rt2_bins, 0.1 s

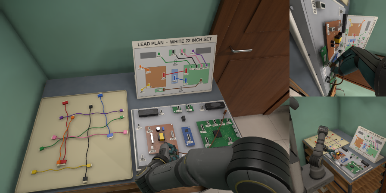R 362 147 912, 2 -75 -66, 100 1 2, 6, tips 13 26 104, 13 51 105, 6 37 52. Base. Camera 160 299 1601, 58 -7 -81, -12 -99 0

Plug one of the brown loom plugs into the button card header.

0 128 128 128 128 128 128 255 128 128 128 128 128 128 128 128 128 128 128 128
